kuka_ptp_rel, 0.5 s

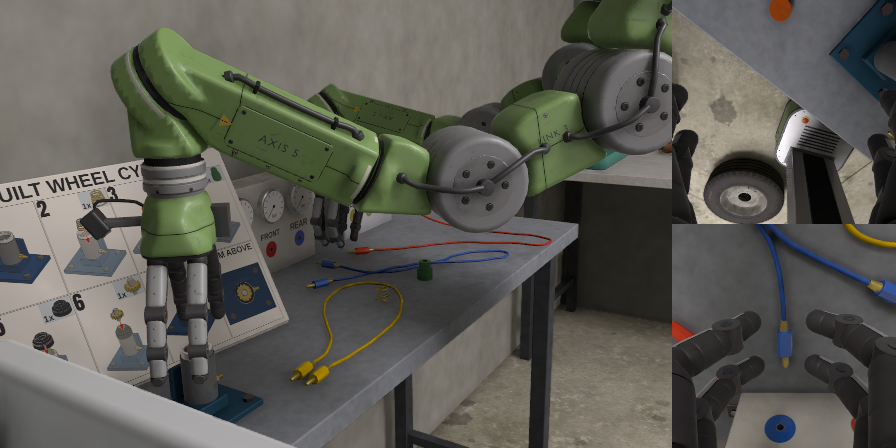R joints 15 13 32 59 131 133 47, 546 -322 70, -3 0 -100, 35 94 -1, 30, tips 19 -23 147, 18 23 147, -18 23 147, -18 -23 147. L joints 22 15 40 63 108 162 -168, 536 377 168, 0 0 -100, 28 -96 0, 126, tips 18 74 147, 18 -74 147, -18 -74 147, -18 74 147. Torso joints 807. Base. Camera 235 976 453, 23 -94 -26, -97 -23 -4

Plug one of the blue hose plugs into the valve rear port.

R: PTP_REL {A1 0.14, A2 1.59, A3 -4.53, A4 -0.57, A5 4.13, A6 -6.11, A7 3.59}
R: GRIP(19.5)
R: SET_thumb({thumb_x 0.0, thumb_y 2.9, thumb_z -0.5})
R: SET_index({index_x 0.0, index_y -4.2, index_z -0.9})
R: SET_middle({middle_x 0.0, middle_y -5.9, middle_z -1.1})
R: SET_ring({ring_x 0.0, ring_y 4.9, ring_z -1.1})
